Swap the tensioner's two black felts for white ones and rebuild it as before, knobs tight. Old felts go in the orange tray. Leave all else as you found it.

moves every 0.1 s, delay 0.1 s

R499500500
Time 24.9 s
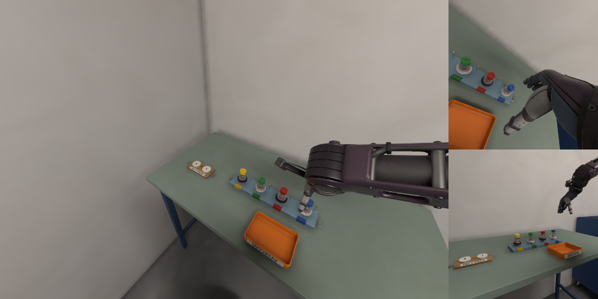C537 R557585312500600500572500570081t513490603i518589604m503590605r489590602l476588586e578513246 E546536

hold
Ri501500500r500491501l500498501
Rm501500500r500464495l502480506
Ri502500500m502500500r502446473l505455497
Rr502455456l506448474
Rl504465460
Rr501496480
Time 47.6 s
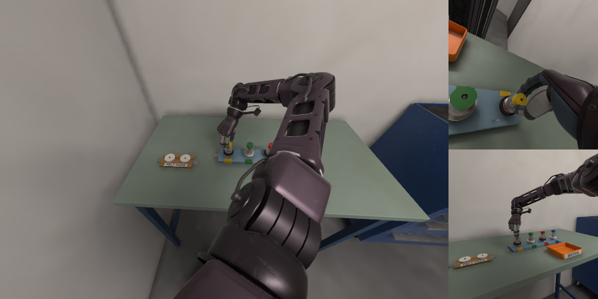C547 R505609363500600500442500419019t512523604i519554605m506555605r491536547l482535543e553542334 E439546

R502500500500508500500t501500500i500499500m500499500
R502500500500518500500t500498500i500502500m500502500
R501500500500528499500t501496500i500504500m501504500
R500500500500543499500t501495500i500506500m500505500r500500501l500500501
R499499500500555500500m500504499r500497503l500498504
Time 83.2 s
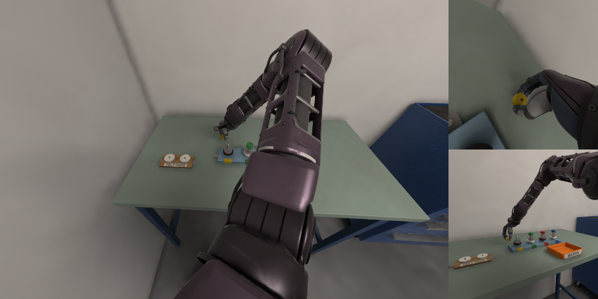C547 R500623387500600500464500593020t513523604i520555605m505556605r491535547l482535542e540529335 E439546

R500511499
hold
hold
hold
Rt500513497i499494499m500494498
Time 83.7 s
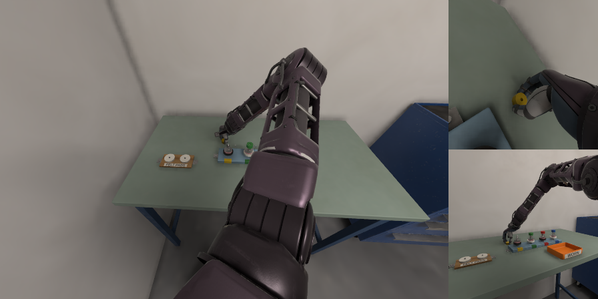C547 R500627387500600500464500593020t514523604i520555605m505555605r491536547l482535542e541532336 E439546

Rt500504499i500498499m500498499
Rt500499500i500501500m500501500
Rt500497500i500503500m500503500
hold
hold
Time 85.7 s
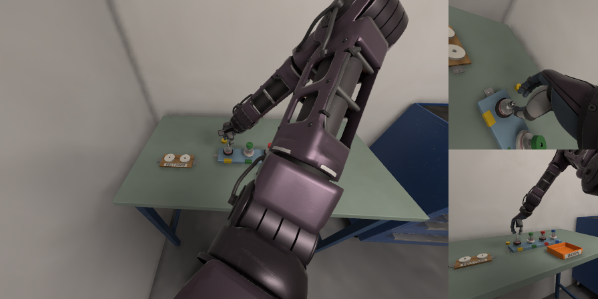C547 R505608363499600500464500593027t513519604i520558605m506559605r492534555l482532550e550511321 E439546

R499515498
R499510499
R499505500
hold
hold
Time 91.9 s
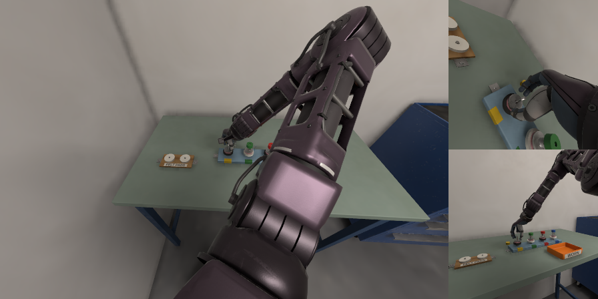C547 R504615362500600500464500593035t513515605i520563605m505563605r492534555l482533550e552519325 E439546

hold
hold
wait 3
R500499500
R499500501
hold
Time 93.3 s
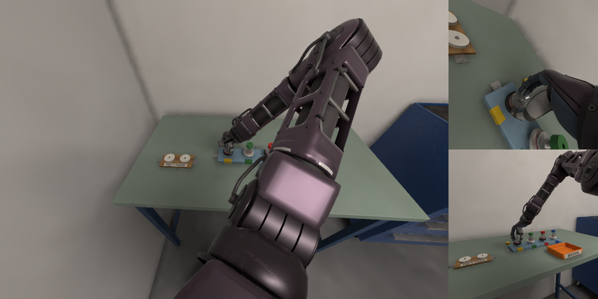C547 R504617363500600500464500593030t513518605i520561605m505560605r492534555l482533550e552520326 E439546

Rt500501500i500501500m501500500
Rt500505499i500499500m500498499r500500499l500500499
Rr500500498l500500498
Ri500498500
Rt500505499r500500498l501500498
R499495499r500501498
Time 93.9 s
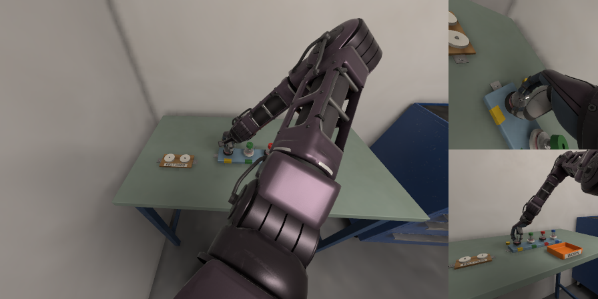C547 R504617363500600500464500593029t513519605i520561605m505560605r492533553l482533548e552520326 E439546

R499488499
R499476499
R499464499e489464482
R498462505e483463482
R496472515
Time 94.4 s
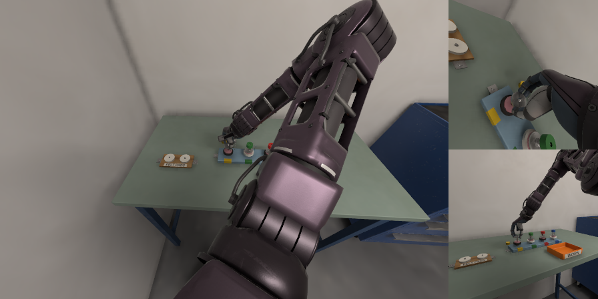C547 R504607363500600500464500593029t512519604i520561605m505560605r492534552l482533547e549508320 E439546

R494486528
R492496538
R492504540
R492512535
R494522529
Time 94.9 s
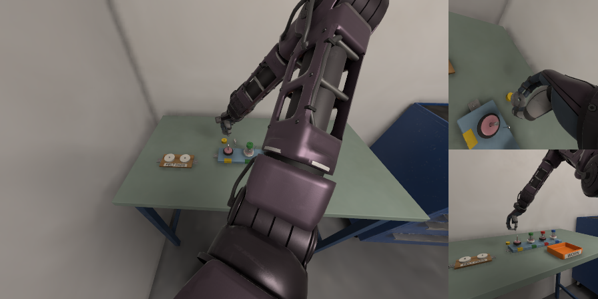C547 R502603377500600499464501593028t512519604i520561605m505560605r492534552l482533547e538508325 E439546

R495532523i499497500r500500499l500501499
R497535516
R498531511
R498520505
R499509502
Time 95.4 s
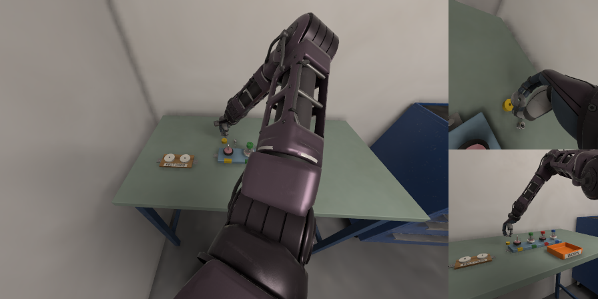C547 R500617387500600499464501593028t512519604i520561606m505560605r492534551l482534546e538522333 E439546

R499502499
hold
hold
R501507499
R501514499
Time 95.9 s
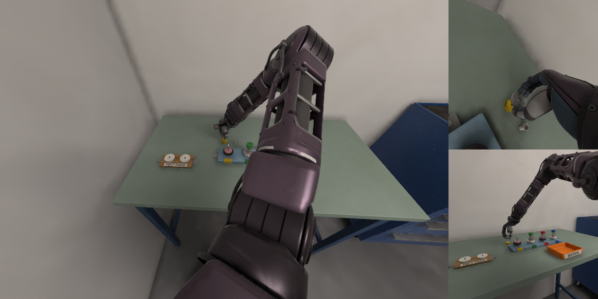C547 R500618387500600500464500593028t512519604i520561606m505560605r492534551l482534546e539524334 E439546

R502516499
R501513499
R500507498
hold
hold
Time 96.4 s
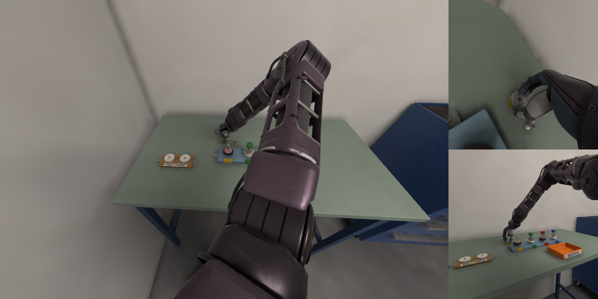C547 R500624387500600500464500593028t512519604i520561606m505560605r492534551l482534546e541529335 E439546

hold
Rt501503500i500498499
Rt500501500i500499500m500499500
Rt500499500i500501500m500501500
Rt500497500i500503500m500503500
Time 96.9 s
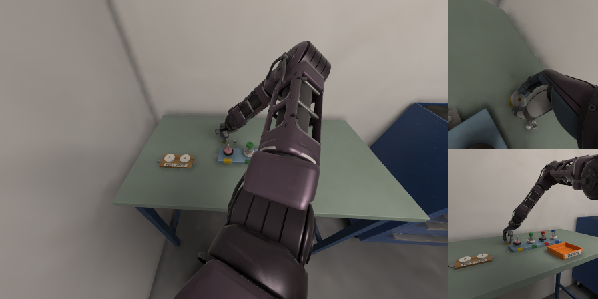C547 R500624387500600500464500593029t513518605i520561606m505560605r492534551l482534546e541529335 E439546

Rm500503500
Rm500502500
R500498499r500500502l500500501
R500492499r500499502l500499502e495491499
R500483498r500499503l500499503
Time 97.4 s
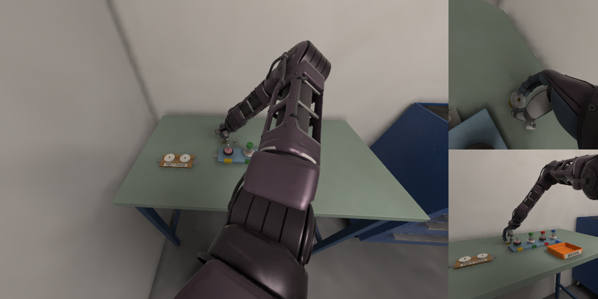C547 R500623387500600500464500593034t512516605i520564605m505562605r492534552l482534547e540528335 E439546

R500470494i500499500r500500502
R501460488r500500502
R502458483l500500501
R503463478r500500501l500500501
R504473473
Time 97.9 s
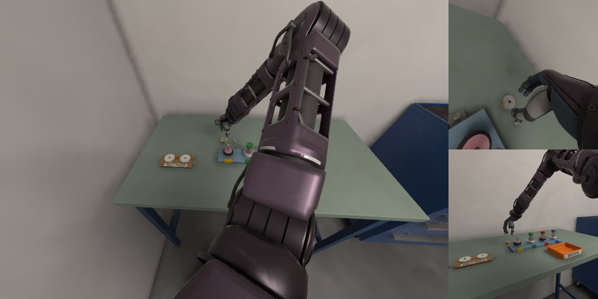C547 R501607382500600500464500593034t512516605i520563605m505562605r492534555l482533549e539512328 E439546

R505481468
R506492463
R506501462e519498487
R505511467
R503520477
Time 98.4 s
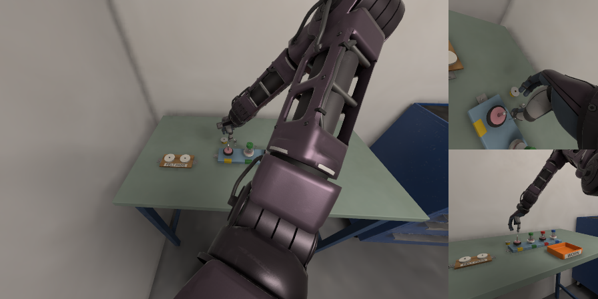C547 R504604366500600500464499593034t512516605i520563605m505563605r492534555l482533550e547507320 E439546

R501529488
R499533495
R499529499
R499521499
R499511499
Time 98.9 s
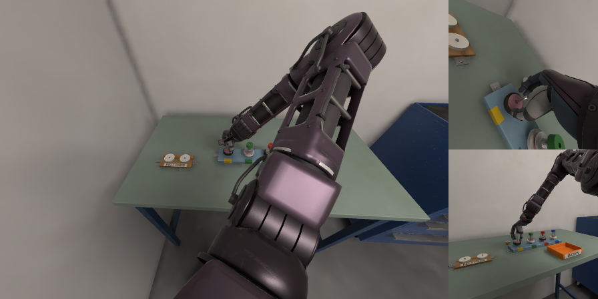C547 R504617363500600500464500593034t512516605i520563605m505563605r492534555l482533550e552520325 E439546

hold
hold
hold
Rt500505500i500495500m501496501
Rt500501500
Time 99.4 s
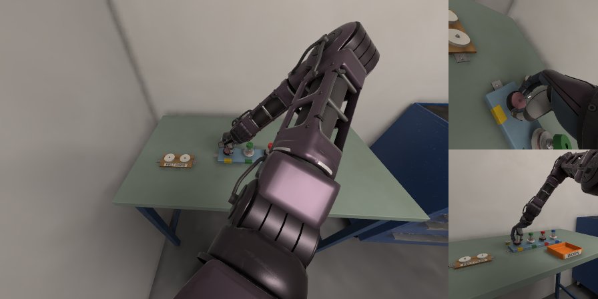C547 R504618363500600500464500593033t512516605i520562606m505562605r492534555l482533550e552521326 E439546

Ri500494500m500495500
Ri500494500m500499500
Rt501506499i500498499m500497499
Rt501507499i500498499m500497499r500500498l500500498
Rt501507499
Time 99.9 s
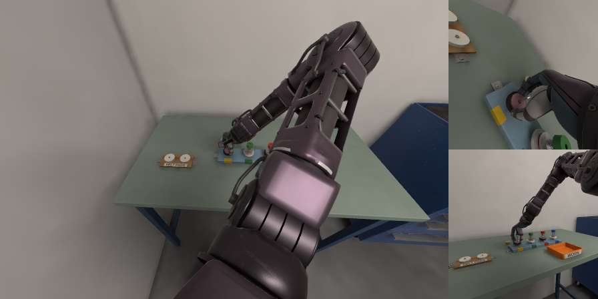C547 R504618363500600500464500593030t513517604i520558605m506560606r492534555l482533550e552521326 E439546

Rt500506499i500497499m500497499r500500497
R499500499l501500498
R499496499
R500491499
R500482499r500501499
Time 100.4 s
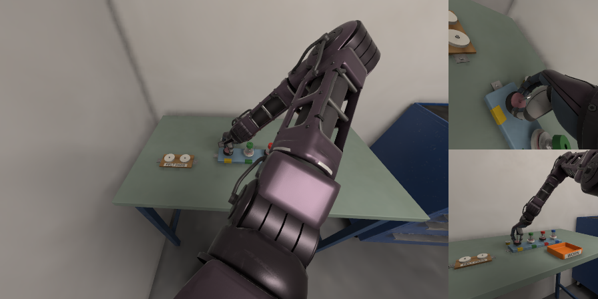C547 R504616363500600500464500593029t512518604i520558605m506560605r492534552l482533547e552520325 E439546

R499475499
R499468499
R499466500
R498472509
R495482521
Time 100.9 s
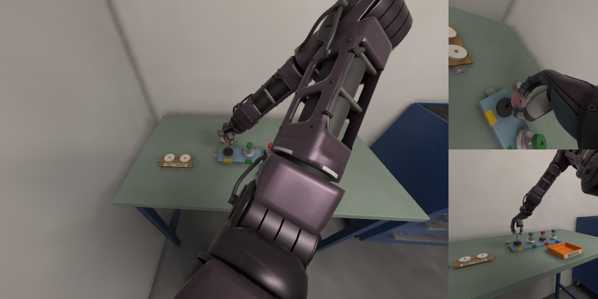C547 R504603364500600500464500593029t512517604i520558605m506560605r492534551l483533546e549507319 E439546

R493492534
R491499540
R492507539
R493515533e480517522
R495524526
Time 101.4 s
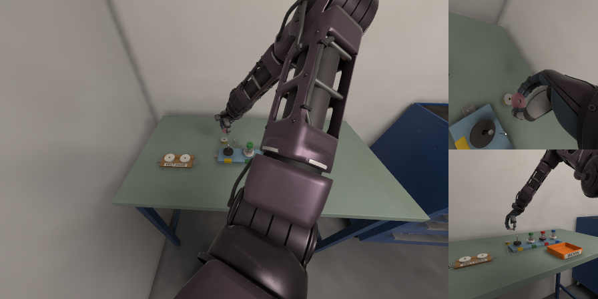C547 R501604380500600499464501593029t512517604i520558605m506560605r492534551l483533546e537508325 E439546

R496531520
R497531513
R498525508t502505499
R499514503
hold
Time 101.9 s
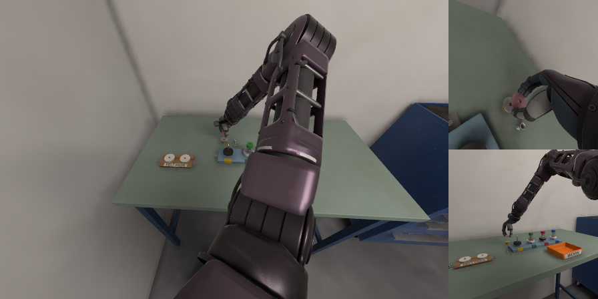C547 R500616387500600500464500593029t513517604i520558605m506559605r492534551l483533546e537520333 E439546

hold
hold
hold
R499508499
R499515499
R499518500
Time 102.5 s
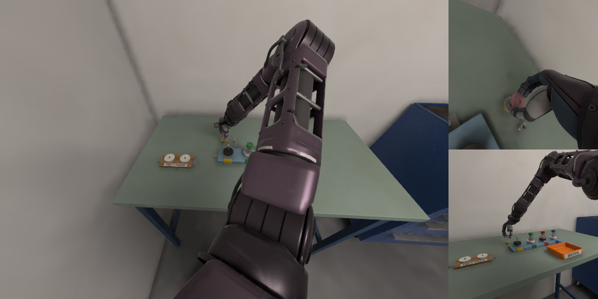C547 R500618387500600500465500593029t513517604i520558605m506559605r492534551l483533546e538524334 E439546

R500513500t499505500i499497500
R500507499
hold
R499500499
hold
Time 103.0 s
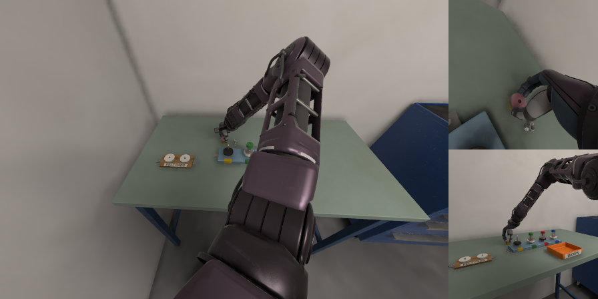C547 R500623387500600500464500593029t512517605i520558606m506559605r492534551l483533546e540527335 E439546

hold
R500499499t500503500i500499500m500499500
R500498499t501500500i500501500m500500501
Rt500498500i500502500m500502500
R499497499t500496500i500504500m500504500
R499492499t500491499i500510499m500509499r500500501l500500501
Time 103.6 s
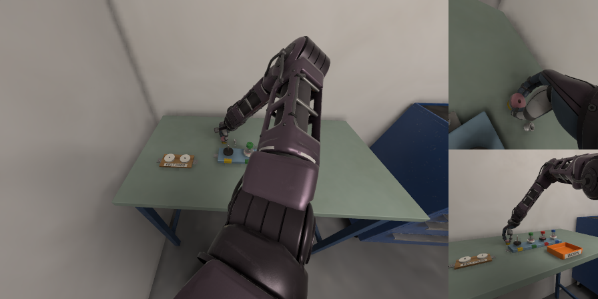C547 R500622387500600500464500593032t512516605i520560606m506561606r492534551l483533546e539527335 E439546

R500484498t500494500i500509500r500500502
R501472494i500506500m500505500r500499502
R502462488r500499502l500500501
R502461482t500501500r499500502l500500501
R503467478l500500501
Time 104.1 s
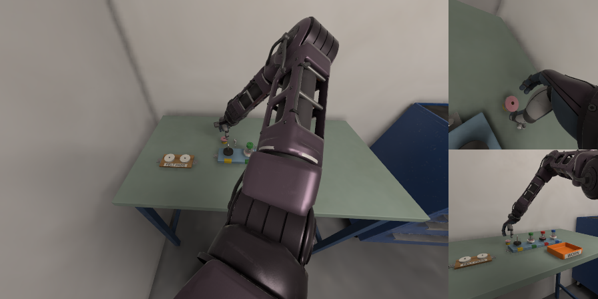C547 R500611385500600500464500593047t512509605i520569606m506569605r492534554l482533548e538514329 E439546

R505476473l500500501
R506484468r500500501l500500501e512481481
R507494462l500500501e518490483
R507502461
R505511467
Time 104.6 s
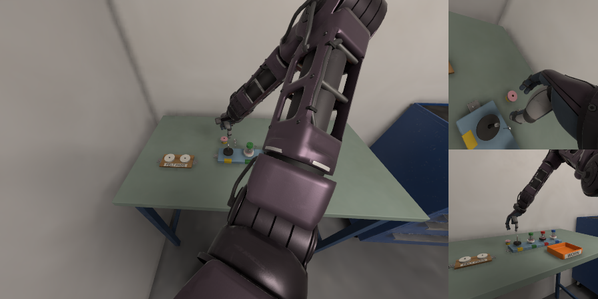C547 R503603370500600500465500593046t512510605i520569606m506569605r491534555l482533549e545507320 E439546

R503519477
R501530488
R499537495
R499534499
R499525500
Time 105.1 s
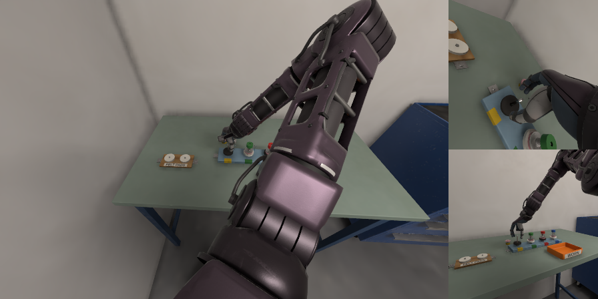C547 R504615363499600500464500593046t512510605i520569606m506569605r492534555l482533550e552520325 E439546

R500512499
R499504499
R499500499
hold
hold
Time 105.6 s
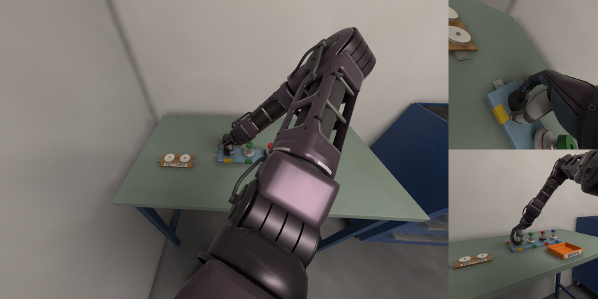C547 R504620363500600500464500593046t512510605i520569606m506569605r492534555l482533550e553523327 E439546

Rt500505500i500495500m500495500
hold
Ri500495500m500495500
Rt501500500i500494500m500495500
Rt501503499i500498499m500498499
Rt501507499i500498499m500498499r500500498l501500499
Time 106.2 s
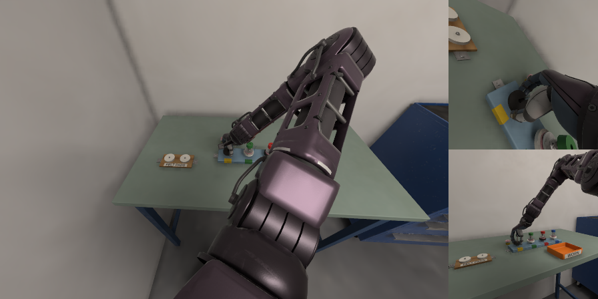C547 R504619363500600500464500593039t513512605i520564606m506563606r492534555l482533550e553523327 E439546

Rt500508499l501500498
Rt500508499i499497500m500498499r500500497
R499497499l500500498
R499492499m499497500r500500498l500500498
R499484499t500506500r500500498
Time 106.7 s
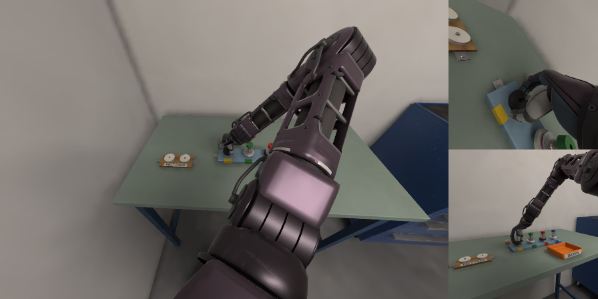C547 R504618363500600500464500593038t512514604i520565605m506564605r492534552l482533547e553522326 E439546

R499476499
R500468500
R500463499r500501499l500501499e488463481
R503466496500497500500
R509475491500491500500
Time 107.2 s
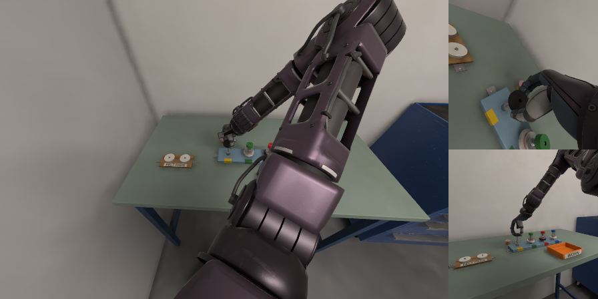C547 R505604362500600500463500593038t512513605i520565605m505564606r492534550l482534545e549508319 E439546

R517486486500485500500
R523493483500481500500
R525498481500480500500
R525500480500480500500
R524500479500481499500
